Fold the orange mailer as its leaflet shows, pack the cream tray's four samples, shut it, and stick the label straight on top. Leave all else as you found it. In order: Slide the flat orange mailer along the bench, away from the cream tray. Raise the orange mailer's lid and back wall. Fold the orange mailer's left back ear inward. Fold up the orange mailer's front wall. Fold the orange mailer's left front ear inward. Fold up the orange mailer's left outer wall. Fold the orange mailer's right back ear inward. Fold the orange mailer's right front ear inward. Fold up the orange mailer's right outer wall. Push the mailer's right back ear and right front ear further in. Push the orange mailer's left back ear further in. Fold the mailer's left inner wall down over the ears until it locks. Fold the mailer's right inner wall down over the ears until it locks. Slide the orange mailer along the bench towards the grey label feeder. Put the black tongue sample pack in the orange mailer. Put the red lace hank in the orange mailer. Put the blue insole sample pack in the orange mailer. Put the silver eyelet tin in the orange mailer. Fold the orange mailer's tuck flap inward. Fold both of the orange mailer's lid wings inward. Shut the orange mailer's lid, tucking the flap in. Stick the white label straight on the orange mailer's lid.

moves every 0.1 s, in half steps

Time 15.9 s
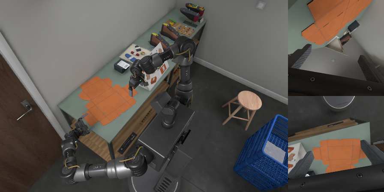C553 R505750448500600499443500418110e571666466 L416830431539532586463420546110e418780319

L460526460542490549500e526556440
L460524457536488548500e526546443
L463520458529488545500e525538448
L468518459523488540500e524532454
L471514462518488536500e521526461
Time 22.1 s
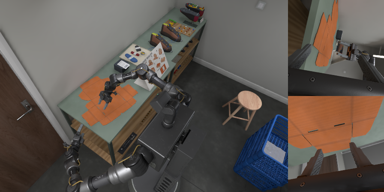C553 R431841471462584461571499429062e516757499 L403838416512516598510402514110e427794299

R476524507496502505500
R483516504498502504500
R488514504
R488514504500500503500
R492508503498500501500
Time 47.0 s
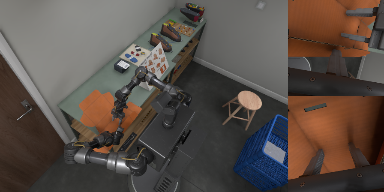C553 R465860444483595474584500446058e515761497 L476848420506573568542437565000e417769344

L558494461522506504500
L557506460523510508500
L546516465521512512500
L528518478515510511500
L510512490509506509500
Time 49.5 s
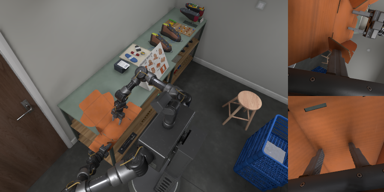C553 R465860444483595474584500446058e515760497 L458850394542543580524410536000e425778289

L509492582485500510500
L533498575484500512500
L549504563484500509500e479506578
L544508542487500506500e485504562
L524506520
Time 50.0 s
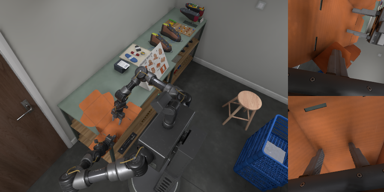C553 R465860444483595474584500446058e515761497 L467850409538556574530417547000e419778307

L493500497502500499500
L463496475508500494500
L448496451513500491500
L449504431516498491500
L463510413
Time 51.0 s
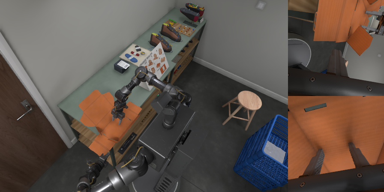C553 R465860444483595474584500446058e515761497 L457856372534554577531417546000e431772276

L465574446495500503500
L447568481
L444532510
L448488524
L466446529
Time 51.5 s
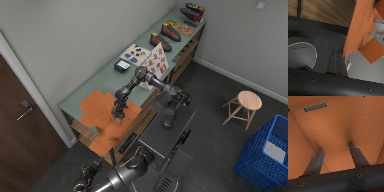C553 R465860444483595474584500446058e515760497 L445864370533556576531417547000e431776277

L486420525
L509412530
L524416544
L535432564
L542450581e472498544
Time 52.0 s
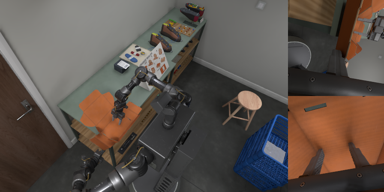C553 R465860444483595474584500446058e515761497 L449846378533556576532418547000e431768274

L542472591e464512567
L539492597e460522582
L535510598e462532592
L529520597
L523526589
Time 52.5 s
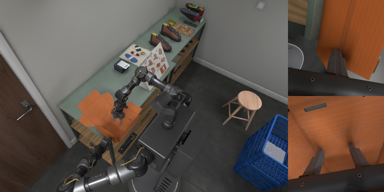C553 R465860444483595474584500446058e515761497 L459844402533556576532417547000e422774294

L515534580
L511528561
R501524502 L499518540
L488500514
L477482494
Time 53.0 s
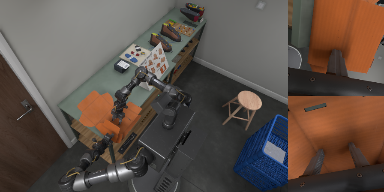C553 R465860444483595474584500446058e515761497 L461846410534556576532417547000e420779305

L467464474
L463452450e507450434
L456452438e513446425
L451456434e521452422
L449460438e525458424
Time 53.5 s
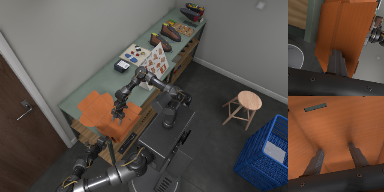C553 R465860444483595474584500446058e516761497 L452835397533556576531418547000e422768290

L447458442e527458430
L449454448
L449450452
L461460466
L478482483
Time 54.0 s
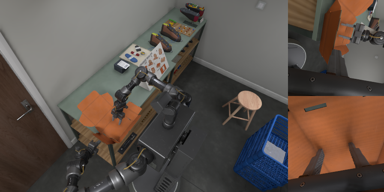C553 R465860444483595474584500446058e515761497 L441824385533556576531417547000e429759275

hold
L498502504
hold
hold
hold
L496498505495492496520
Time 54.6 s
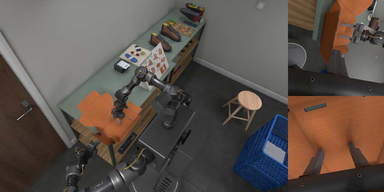C553 R465860444483595474584500446058e515761497 L441824385533556576531417547000e429759275

L495492511487484492500
L495486513482476488500
L496482515478472486500
L496482515477468484500
L496482515477468484500
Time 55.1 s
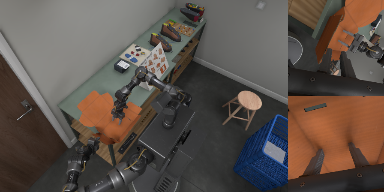C553 R465860444483595474584500446058e515761497 L441820387524564573513424563020e428756277

L498484518477468484500
L502488523475470486538
L507496531475470486500e469468563
L512502541475468486500
L517506545476468483500
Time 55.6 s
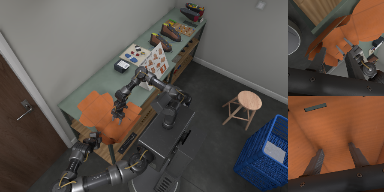C553 R465860444483595474584500446058e516761497 L443818394513577563482440578053e421749290

L518506546476468483500
L518508546477468484500
L517510545475468486500
L518514546475468486500
L519518545474468484500
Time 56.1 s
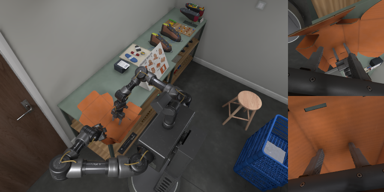C553 R465860444483595474584500446058e515761497 L448820405508587549453460579058e415742316

L519526545476468483500
L518530546477468484500
L519534545477468484500
L519536545475468486500e514496603
L521540547475468486500e518504602
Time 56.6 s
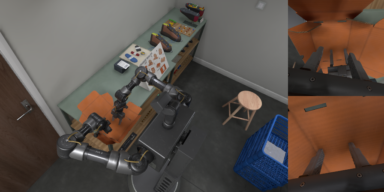C553 R465860444483595474584500446058e515761497 L453827416509594532429484568058e417740342

L522546548477470484500e521518595
L523564550480472485500e521536585
L521584551482476488500
L518596546488486494500
L514596537
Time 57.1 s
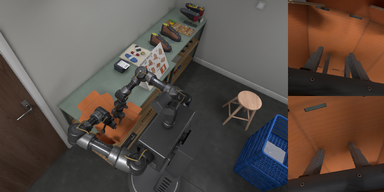C553 R465860444483595474584500446058e516761497 L459846427513597520416500555058e422750364

L509584523
L502566513
L499552506
R501520502501500502472 L497544502
R501496502 L498530501
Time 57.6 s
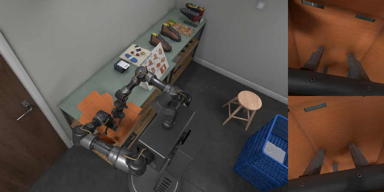C553 R465859444483595474584500446057e516761498 L460860429513597520417500555058e425763368

R502468503502498503460 L497518502
R503452515502492510460 L498518501
R509454530501482519468 L498520501
R513476540500476524500 L500522503
R514492544502472528500e559494549 Le505506507
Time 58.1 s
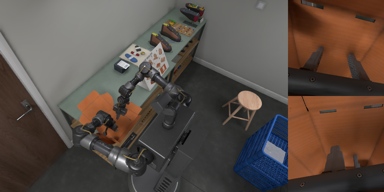C553 R467851449474593472589512457000e523755505 L460860429513597520417500555058e425763368

R514502541502472528500e559504546 L500524503e505504507
R513504540502472528500e561510545 Le503514500
R515504538502472528500e567514543
R515502538501472529500e570516541
R512502538501472529500
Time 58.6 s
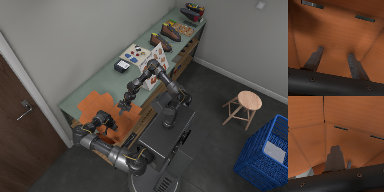C553 R471851459459585466591536480000e538757515 L460860429513597520417500555058e425762369

R514504537502470528500
R511502536502470528500
R513504535501472526500 L498524501
R513504535500472527500
R514502534501472529500
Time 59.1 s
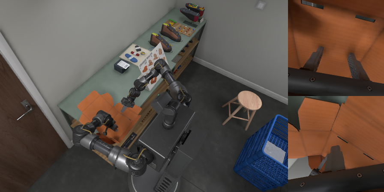C553 R475851467450574456582557502000e554762522 L460860429513597520417500555058e425763369

R514502537502472528500
R515502536502472528500
R514500537502472528500e547522508
R517502535502470528500e543524506
R515502536502470528500e535516505
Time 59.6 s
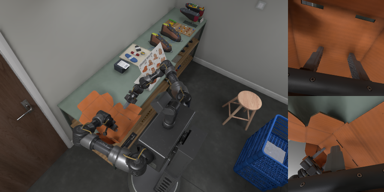C553 R480851475445563445563575522000e566767524 L460860430513597520417500555058e425762369

R515504536500472527500
R516502537500472527500
R516502537502472528500
R516502540502472528500
R506504543501474526500
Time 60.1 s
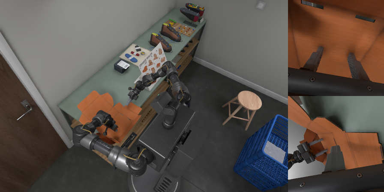C553 R485850484446550432536586536000e570770525 L460860430513597520417500555058e425763369

R471514552499478520500
R431524558500484514500
R404528558
R405526550
R436518530
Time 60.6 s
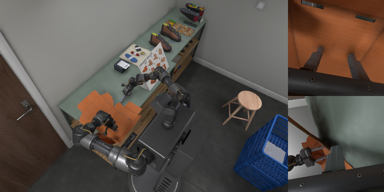C553 R468855497449546427524589539000e554779518 L460860430513597520417500555058e425762369

R470510513
R492504506500502500500
hold
R497504502
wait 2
R495506503
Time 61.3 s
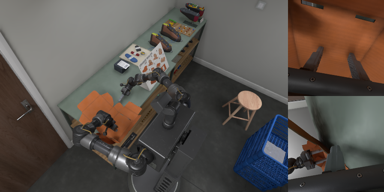C553 R466855498449546427524589539000e551781516 L460860430513597520417500555058e425763369

R495508506
hold
hold
hold
R486508480
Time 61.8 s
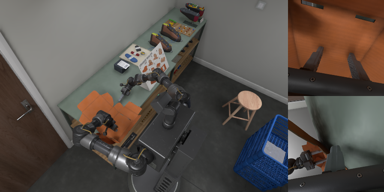C553 R466856498449546428524589539000e550782516 L460860430513597520417500555058e425763369

R477510460
R490500448
R514486451
R537472455
R543466450
